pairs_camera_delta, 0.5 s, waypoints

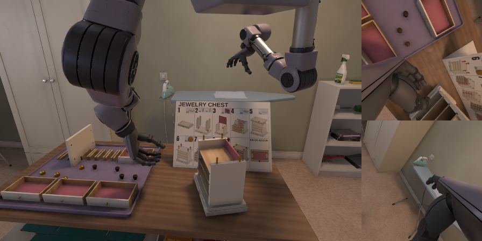R 312 -260 1086, 4 89 45, -39 -40 83, 96, tips 15 -37 107, 29 132 104, 5 133 105, -19 133 102, -45 125 81. L -76 106 722, 92 31 25, 40 -78 -48, 24, tips 15 -28 124, 22 -66 125, 5 -67 125, -13 -67 122, -32 -67 110. Base. Camera 1329, -2 -94 -35

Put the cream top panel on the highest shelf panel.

R: position x=+0 y=+0 z=+0 thumb thumb_x=+0 thumb_y=-1 thumb_z=-1 index index_x=+0 index_y=+0 index_z=+0 middle middle_x=+0 middle_y=+0 middle_z=+0 ring ring_x=+0 ring_y=+0 ring_z=+0 little little_x=-1 little_y=+1 little_z=+0 | L: position x=-172 y=-53 z=+84 rotation rx=-1.9 ry=-6.3 rz=+27.0 thumb thumb_x=+0 thumb_y=+0 thumb_z=+0 index index_x=+0 index_y=+0 index_z=+0 middle middle_x=+0 middle_y=+0 middle_z=+0 ring ring_x=+0 ring_y=+0 ring_z=+0 little little_x=+0 little_y=+0 little_z=+0 | base forward=+0 left=+0 turn_left=+0.0
